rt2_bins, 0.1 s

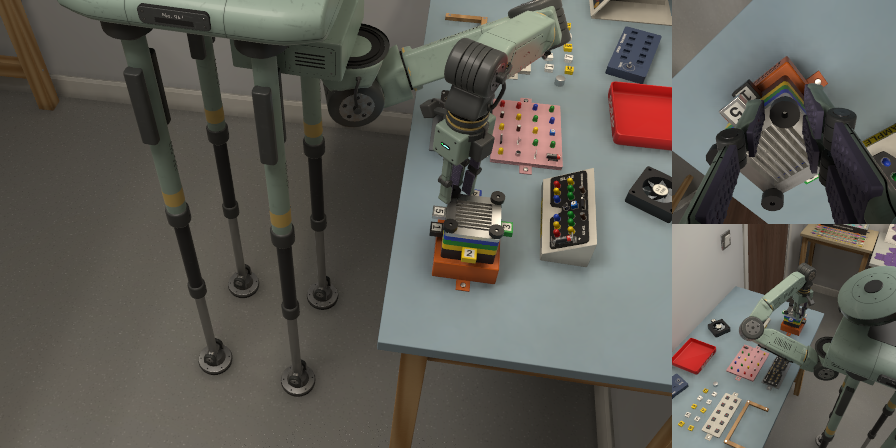R 449 -233 136, 0 0 -100, 58 82 0, 31. Base. Camera 443 -1081 1025, -15 63 -77, 98 22 0

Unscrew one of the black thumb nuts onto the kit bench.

0 128 128 128 128 127 89 189 128 128 128
